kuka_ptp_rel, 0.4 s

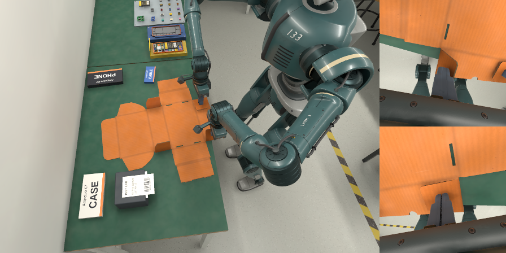R joints 81 33 -119 112 -110 52 -95, 349 -86 19, -1 18 -98, 1 -98 -18, 0. L joints 88 38 -119 118 -105 56 -97, 349 111 62, -1 -15 -99, 0 -99 15, 0. Torso joints 444. Base. Camera 566 576 952, -12 -50 -86, -97 24 0

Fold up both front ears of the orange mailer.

R: PTP_REL {A1 2.54, A2 1.05, A3 0.40, A4 4.82, A5 -4.45, A6 3.07, A7 5.50}
R: GRIP(15.0)
L: PTP_REL {A1 -5.22, A2 -5.73, A3 -0.38, A4 -5.08, A5 -4.30, A6 -2.58, A7 3.35}
